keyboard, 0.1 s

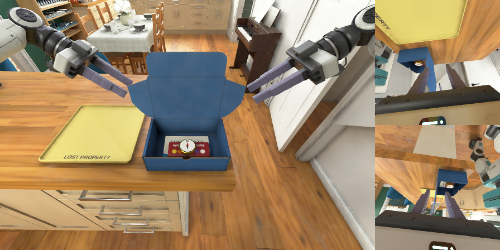R 197 252 386, -76 64 -1, -1 -3 -100, 50. L -199 267 438, 76 64 -3, 0 4 100, 56. Base. Head 0 45. Camera 428, 0 71 71, 100 0 0

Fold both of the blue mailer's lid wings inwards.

R> a20 f5 w1
